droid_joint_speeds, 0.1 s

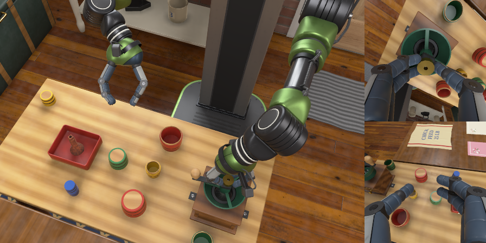R joints 21 -15 105 64 -83 28, 503 -205 265, 79 21 -57, 26 -97 0, 38, tips 0 -28 145, 12 27 146, -12 27 147. L joints -6 16 76 34 -71 119, 598 109 204, 0 1 -100, 47 -88 -1, 19, tips 0 21 145, 12 -15 146, -12 -14 146. Torso joints 840. Base. Camera 927 78 990, -49 -14 -86, -32 95 3

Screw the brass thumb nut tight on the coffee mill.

[0.00, 0.00, 0.00, 0.00, 0.00, 0.00, 0.70, 0.000, 0.000, 0.000, 0.000, 0.000, 0.000, 0.000, 0.000, 0.000, 0.00, 0.46, -0.70, 0.03, -1.12, -1.73, 0.98, 0.000, -0.018, -0.008, 0.000, 0.000, 0.000, 0.000, 0.000, 0.000, 0.000, 0.000, 0.000, 0.00]
